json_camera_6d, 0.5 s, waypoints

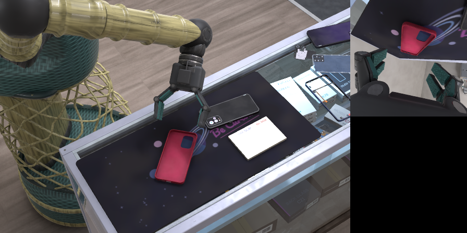R 10 13 1428, -19 98 -6, 96 17 -21, 103. Camera 2146, -6 -64 -77
{"arm": {"position": [0.010, 0.013, 1.428], "rotation": [0.196, 0.095, 0.976, 0.962, 0.172, -0.210], "gripper": 0.103}}

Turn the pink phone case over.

{"arm": {"position": [0.011, 0.022, 1.439], "rotation": [0.192, 0.093, 0.977, 0.964, 0.166, -0.206], "gripper": 0.100}}
